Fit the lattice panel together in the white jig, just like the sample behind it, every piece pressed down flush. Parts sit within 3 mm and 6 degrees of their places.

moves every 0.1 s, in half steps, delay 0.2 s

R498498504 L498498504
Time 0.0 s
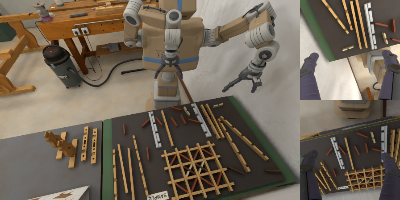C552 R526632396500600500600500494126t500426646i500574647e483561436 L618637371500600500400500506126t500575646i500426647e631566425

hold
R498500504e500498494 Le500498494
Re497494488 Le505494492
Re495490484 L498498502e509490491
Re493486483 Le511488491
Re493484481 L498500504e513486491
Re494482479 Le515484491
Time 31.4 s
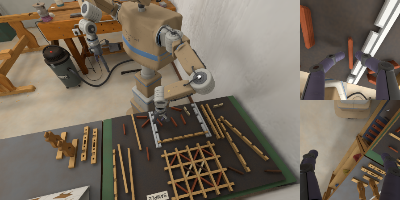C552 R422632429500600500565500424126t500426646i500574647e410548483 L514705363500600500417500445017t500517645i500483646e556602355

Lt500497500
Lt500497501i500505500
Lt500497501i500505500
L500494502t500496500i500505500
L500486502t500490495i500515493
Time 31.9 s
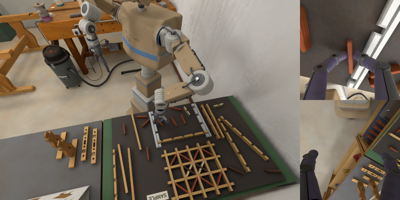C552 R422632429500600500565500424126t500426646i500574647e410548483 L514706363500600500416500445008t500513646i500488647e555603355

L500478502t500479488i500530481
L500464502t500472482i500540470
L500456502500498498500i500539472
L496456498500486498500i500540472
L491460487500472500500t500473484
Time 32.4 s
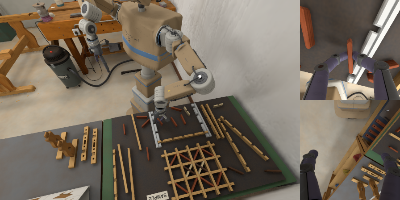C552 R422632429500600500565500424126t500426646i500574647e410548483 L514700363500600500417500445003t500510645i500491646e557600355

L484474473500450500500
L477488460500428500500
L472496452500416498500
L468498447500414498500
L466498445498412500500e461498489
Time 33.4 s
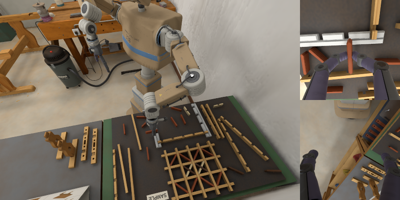C552 R422632429500600500565500424126t500426646i500574647e410548483 L501695341501600501526500404003t500510645i500491646e547599352

L482512469498440500500
L489514481498460502500
L495522492498480502500
L498528500500494500500
L502530504
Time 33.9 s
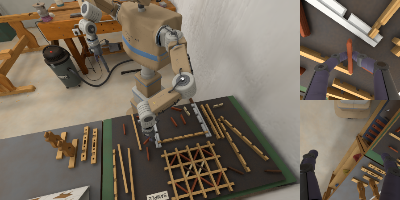C552 R422632429500600500565500424126t500426646i500574647e410548483 L495700331500600500575500434003t500510645i500491646e537603351

L500528504
L500520504
L500512502
hold
hold
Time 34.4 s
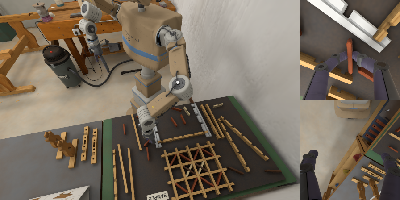C552 R422632429500600500565500424126t500426646i500574647e410548483 L495707331501600501575500434003t500510645i500491646e535607352

hold
L502498504t500479489i500532480
L502496504t500493497i500512495
Lt500501500i500499500
L500496504t500503500i500497500
L500486504t500504500i500496500
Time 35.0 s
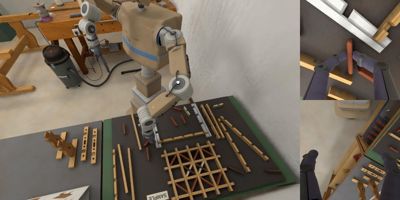C552 R422632429500600500565500424126t500426646i500574647e410548483 L495706331500600501575500434005t500512645i500489646e535607352

L500476504t500508500i500492500
L502470504
L504466504500498500500t500503500i500495500e502480496
L511462511500490500500t500500501
L524460522500478500500t500500501
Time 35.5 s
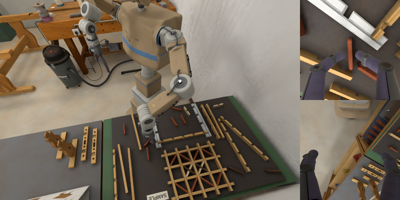C552 R422632429500600500565500424126t500426646i500574647e410548483 L495701331500600500575500434022t500520645i500481646e537604352

L549474538500460500500
L574488554500444500500
L591496567500434500500
L593496569500432500500
L597496574502428500500
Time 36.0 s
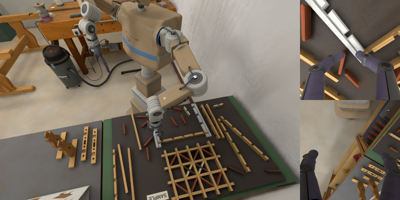C552 R423632429500600500565500424126t500426646i500574647e410548483 L510696342500600500595500468022t500520646i500481646e555601354

L595498574502430500500
L591508569502432500500
L582518561502436500500
L559520545500452500500
L536514529500468500500
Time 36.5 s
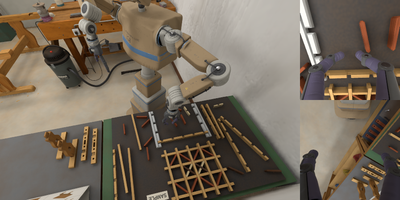C552 R422632429500600500565500424126t500426646i500574647e410548483 L534698359500600500595500531022t500520646i500481646e577597366

L517506515
L504500504500496500500
L502498502
hold
L502500504t500495500i500504500
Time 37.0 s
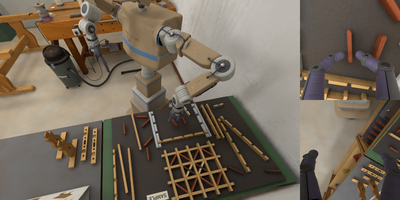C552 R422632429500600500565500424126t500426646i500574647e410548483 L539701363500600500590500544022t500520646i500481646e580595368

L500518504
L500532504500500498500t500494500i500504500
L500524502t500495500i500504500
L500506502t500495500i500504500
Lt500495500i500504500
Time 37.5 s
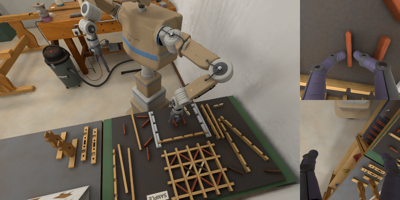C552 R422632429500600500565500424126t500426646i500574647e410548483 L540706363501600500590499544013t500514646i500484646e579597366

Lt500494500i500505500
Lt500494497i500509496
L500496502t500484491i500525487
L500488502t500474483i500539474
L500476502t500472482i500540472
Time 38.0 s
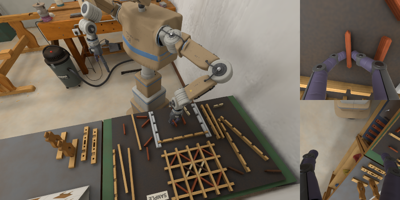C552 R422632429500600500565500424126t500426646i500574647e410548483 L540706363501600500590499544005t500509646i500488646e578598366

L500464504i500540472
L498456502
L493456491500498500500
L484460475500492500500
L472474452500484500500
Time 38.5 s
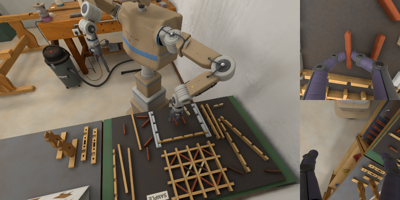C552 R422632429500600500565500424126t500426646i500574647e410548483 L539698362501600500589499545003t500508645i500488646e581595368

L459490429500480500500
L449498412500476500500
L443498405500474500500e428516452
L443496403498476500500
L444494401498476498500
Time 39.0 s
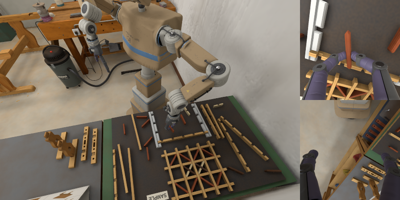C552 R422632429500600500565500424126t500426646i500574647e410548483 L528695342500600501579499561003t500508645i500488646e570598360

L445498405498474498500
L445498403498474500500
L447504408496476500500
L454512418498478500500
L468516443498482500500e386520497
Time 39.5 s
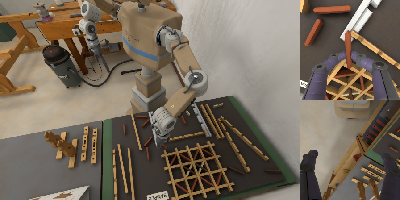C552 R422632429500600500565500424126t500426646i500574647e410548483 L512695316501600501563498577003t500508645i500488646e543602352

L479516462496488500500
L491520481
L500528498
L504530506
L504528506
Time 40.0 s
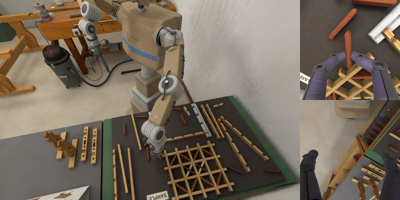C552 R422632429500600500565500424126t500426646i500574647e410548483 L507701306501600501556499583003t500508645i500488646e524607353

L502520506
L500510506
L501502508
L501500508
hold
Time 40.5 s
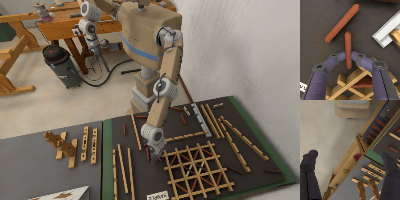C552 R422632429500600500565500424126t500426646i500574647e410548483 L507707306501600500556499583003t500508645i500488646e519613355

hold
Lt500480489i500533481
L500498506t500493497i500512495
Lt500501500i500499500
L502496506t500503500i500497500
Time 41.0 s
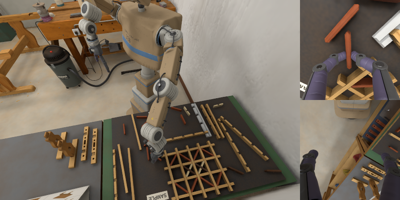C552 R422632429500600500565500424126t500426646i500574647e410548483 L507707306501600500556499583003t500508645i500488646e518613355

L501488508t500504500i500495500
L501476508t500509500i500493500
L501468508
L503464510500502500500i500498501
L510462521500504500500
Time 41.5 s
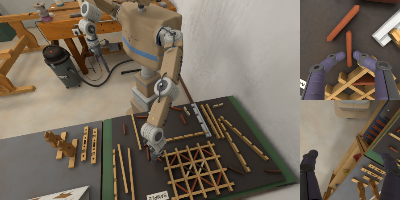C552 R422632429500600500565500424126t500426646i500574647e410548483 L507704306501600500556499583017t500516645i500482646e520611354

L522460532500508500500
L538472553502516500500t500500501
L552486574502524500500
L563494587500528500500
L569496594500530500500
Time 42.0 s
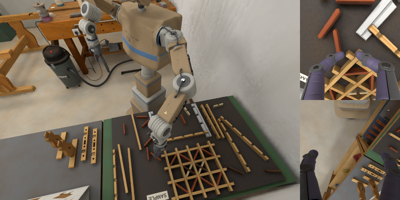C552 R422632429500600500565500424126t500426646i500574647e410548483 L515697315501600500565499576022t500519646i500481647e545603352

L572496600502530500500
L571496598504530500500
L571498598504530500500
L573498598504530500500
L573498598502530500500
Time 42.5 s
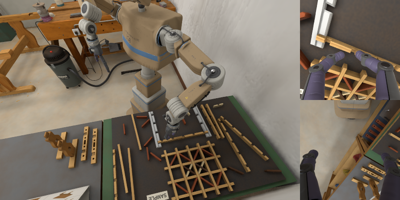C552 R422632429500600500565500424126t500426646i500574647e410548483 L532696337501600499581499558022t500519646i500481647e568599360

L569500596502530500500
L567508592502530500500e556476553
L562518581502526500500e545484546
L545520560502520500500e526488530
L525514536502512502500
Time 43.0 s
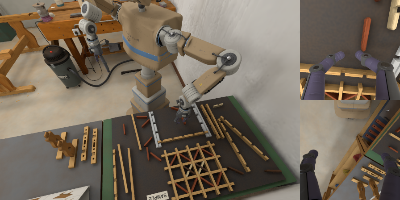C552 R422632429500600500565500424126t500426646i500574647e410548483 L552699362501600500595499532021t500519646i500481647e589591376

L513506517500506500500
L505500508500502500500
hold
hold
hold
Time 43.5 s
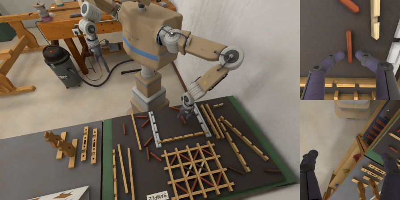C552 R422632429500600500565500424126t500426646i500574647e410548483 L556701367501600500597499526021t500519646i500481647e590590378

hold
hold
L498498500
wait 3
L500516504t500494500i500506500
L502532504
L502524504498500500500t500494500i500506500
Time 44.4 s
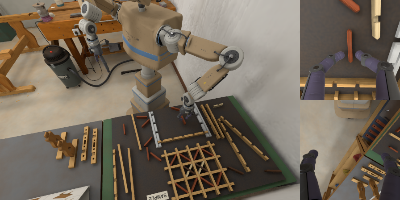C552 R422632429500600500565500424126t500426646i500574647e410548483 L555701367501600500596499526021t500519646i500481647e589590377

Lt500494500i500506500
Lt500494500i500506500
Lt500498499i500502499
Lt500489494i500518491
Lt500478487i500533479
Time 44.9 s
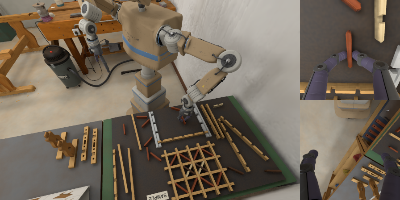C552 R422632429500600500565500424126t500426646i500574647e410548483 L556706367501600499596499526007t500511647i500488648e588592375

L500488502t500471481i500541470
L500476502t500472482i500540471
L500464504t500473483
L502456502
L511454493500496500500
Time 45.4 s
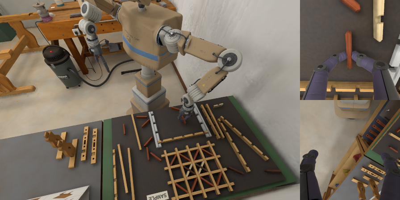C552 R422632429500600500565500424126t500426646i500574647e410548483 L556704367501600499597499526003t500509645i500489646e589591376

L525462482500492500500
L549476462500486500500
L571488441500480500500e512498521
L586496431500476500500
L592496425500474500500
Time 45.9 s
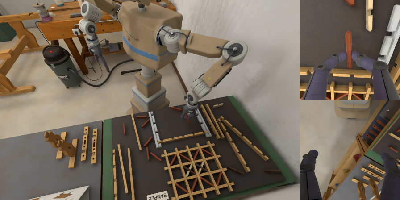C552 R422632429500600500565500424126t500426646i500574647e410548483 L563694361501600500594500534003t500509645i500489646e595586384

L594496421498474500500
L592496423498474500500
L596496423498474498500
L594498425498476498500
L590504427498476498500
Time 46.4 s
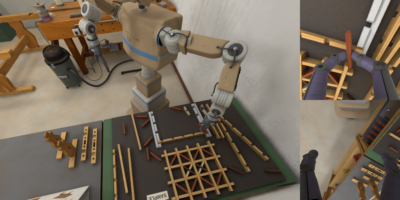C552 R422632429500600500565500424126t500426646i500574647e410548483 L585694342500600500585500553003t500509645i500489646e593587382

L579510436498476498500
L560512451498482498500
L536512471498490498500
L517520487
L506528500498498498500
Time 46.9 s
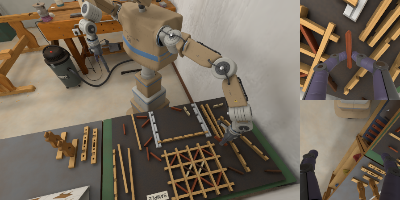C552 R422632429500600500565500424126t500426646i500574647e410548483 L607697323500600500571500570003t500509645i500489646e579599367

L500530506
L498526506
L498520504
L500512504
hold
